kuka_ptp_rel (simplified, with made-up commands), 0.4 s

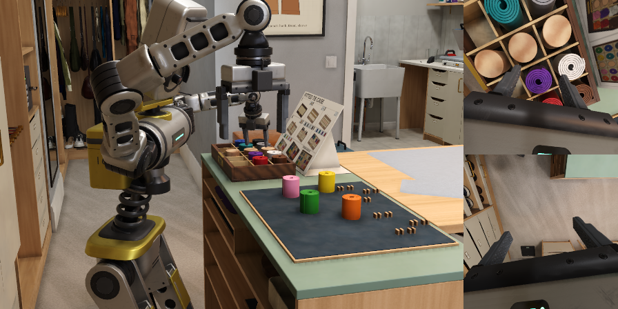R joints 163 50 -140 72 -55 115 -116, 378 -413 391, 0 0 -100, 81 59 0, 110. L joints 94 113 -86 94 -105 89 56, 228 676 112, 6 28 -96, 97 -23 0, 70. Torso joints 424. Base. Camera 532 -1431 602, -18 95 -24, 98 19 -1

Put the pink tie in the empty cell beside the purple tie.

R: PTP_REL {A1 -0.07, A2 -0.18, A3 0.05, A4 -0.30, A5 0.06, A6 0.12, A7 -0.12}
L: PTP_REL {A1 0.25, A2 -5.53, A3 0.10, A4 10.15, A5 4.18, A6 5.90, A7 15.42}
SET_torso({t1 -1.1})
